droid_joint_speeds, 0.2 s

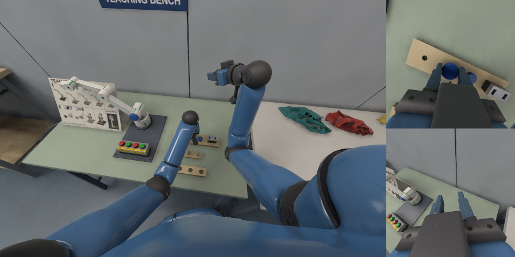R joints 7 37 134 21 -109 -8, 603 -202 1188, 85 24 -47, 30 -95 6, 36. L joints -35 29 83 -7 -100 28, 562 -84 827, 25 -2 -97, -8 -100 0, 40. Torso joints 589. Base. Camera 103 -14 1507, 59 -11 -80, -19 -98 0

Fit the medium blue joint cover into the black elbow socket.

[0.00, 0.00, 0.00, 0.00, 0.00, 0.00, 0.62, 0.00, 0.05, 0.21, -0.03, -0.22, 0.00, 0.67, 0.000, 0.000, 0.000, 0.00]
